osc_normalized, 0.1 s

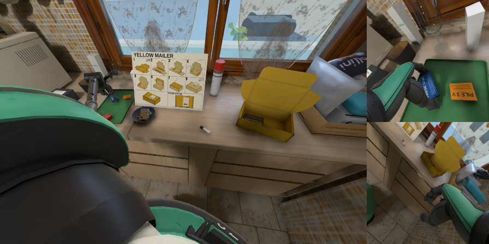R 332 -332 150, 0 0 -100, 77 64 0, 34, tips 15 22 125, 24 71 126, 6 71 126, -10 40 67, -22 39 60. L 373 808 22, 14 -4 -99, -31 -95 0, 87, tips 15 4 124, 23 -98 125, 6 -98 125, -10 -40 66, -21 -39 60. Base. Head 34 46. Camera 83 45 499, 55 39 -74, 56 -83 -2

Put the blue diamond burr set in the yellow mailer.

[0.000, 0.000, 0.000, 0.000, 0.000, 0.000, 0.30, 0.000, 0.000, 0.000, 0.000, 0.000, 0.000, 0.000, 0.000, 0.000, 0.000, 0.000, 0.000, 0.000, 0.000, 0.000, 0.000, 0.000, 0.000, 0.000, 0.000, 0.000, -0.66, 0.000, -0.028, 0.000, 0.000, 0.026, 0.000, 0.000, 0.028, 0.000, 0.000, 0.000, 0.000, 0.000, 0.000, 0.000, 0.000, 0.000, 0.000, 0.000, 0.000]
